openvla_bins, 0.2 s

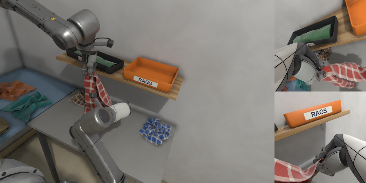R -94 72 738, -28 6 96, 94 -18 29, 0, tips 17 42 135, 27 54 136, 6 52 136, -11 52 131. L -206 -78 672, -19 88 43, 16 46 -87, 0, tips 18 -45 133, 26 -59 135, 6 -59 136, -11 -53 132. Base. Camera 752, 13 -81 -57

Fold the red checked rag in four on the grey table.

130 128 122 117 119 115 0 128 128 128 128 128 128 128 128 128 128 128 128 120 134 131 124 135 133 0 128 128 128 128 128 128 128 128 128 128 128 128 128 128 128
